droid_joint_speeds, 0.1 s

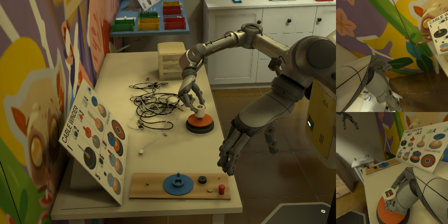R joints 61 84 -56 111 141 -55 -5, 523 -242 89, -47 49 -74, 71 71 1, 21, tips 14 24 134, 17 74 136, 7 48 68, -11 47 60. L joints 110 103 -67 99 -90 99 -137, 476 452 368, 1 0 -100, -91 -42 0, 104, tips 9 10 133, 25 -112 135, 6 -113 135, -11 -113 131. Torso joints 480. Base. Camera 636 1067 838, 1 -86 -50, -100 1 -3

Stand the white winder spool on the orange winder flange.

[-0.02, -0.01, -0.01, 0.01, -0.02, 0.02, -0.01, 0.95, 0.000, 0.000, 0.000, 0.000, 0.000, 0.000, 0.000, 0.000, 0.000, 0.000, 0.000, 0.000, 0.00, 0.00, 0.00, 0.00, 0.00, 0.00, 0.00, 0.00, 0.000, 0.000, 0.000, 0.000, 0.000, 0.000, 0.000, 0.000, 0.000, 0.000, 0.000, 0.000, 0.000, 0.000, 0.000, 0.00]
